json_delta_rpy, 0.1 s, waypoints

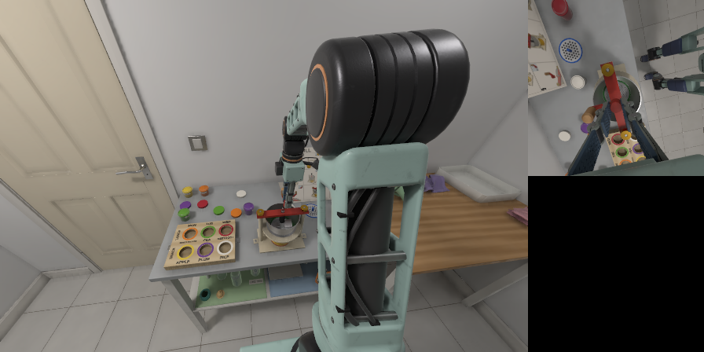R 471 -25 1092, 0 1 -100, -100 0 0, 23. Base. Camera 6 124 1559, 80 -10 -59, -13 -99 0

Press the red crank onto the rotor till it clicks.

{"arm": {"position": {"x": 0.1, "y": 11.0, "z": -4.8}, "rotation": {"roll": 0.1, "pitch": 0.0, "yaw": 0.6}, "grip": 0.08}, "base": {"forward": -0.1, "left": 0.0, "turn_left": 0.0}}
